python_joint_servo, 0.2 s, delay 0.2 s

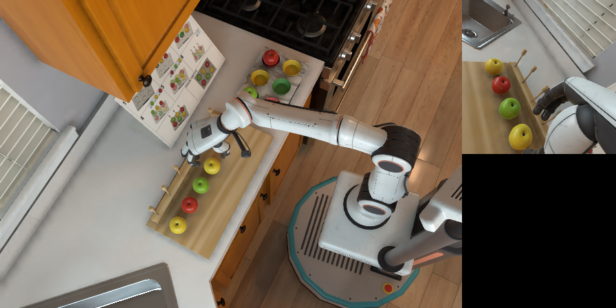R joints 2 1 103 11 55 -58, 615 73 118, -1 0 -100, 87 49 -1, 68, tips 21 22 177, 34 111 178, 9 111 178, -14 57 94, -30 55 85. Torso joints 408. Base. Camera 274 475 1460, 19 -30 -93, -93 -35 -8
arm.servo_j([0.027, 0.011, 1.794, 0.184, 0.959, -1.012])
arm.gripper.move(0.068)
arm.move_thumb(0.021, 0.022, 0.177)
arm.move_index(0.034, 0.111, 0.178)
arm.move_middle(0.009, 0.111, 0.178)
arm.move_ring(-0.014, 0.057, 0.094)
arm.move_little(-0.030, 0.055, 0.085)
torso.move(0.408)
base.move(0.000, 0.000, 0.000)

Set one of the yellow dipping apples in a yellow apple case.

arm.servo_j([0.017, 0.019, 1.843, 0.237, 0.885, -1.019])
arm.move_thumb(0.021, 0.021, 0.177)
arm.move_ring(-0.015, 0.057, 0.093)
arm.move_little(-0.030, 0.056, 0.085)
